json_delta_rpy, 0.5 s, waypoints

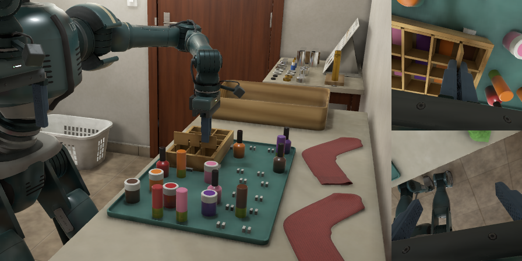R 310 -301 270, 0 0 -100, 0 -100 0, 110. L 381 270 86, 0 0 -100, 17 -99 0, 3. Base. Camera 886 -786 520, -43 84 -33, 89 46 2

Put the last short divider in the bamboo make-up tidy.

{"right": {"position": {"x": -0.2, "y": 0.2, "z": 0.1}}, "left": {"position": {"x": 0.0, "y": 0.0, "z": -2.5}, "rotation": {"roll": 0.1, "pitch": 0.0, "yaw": -0.1}, "grip": 0.00}}
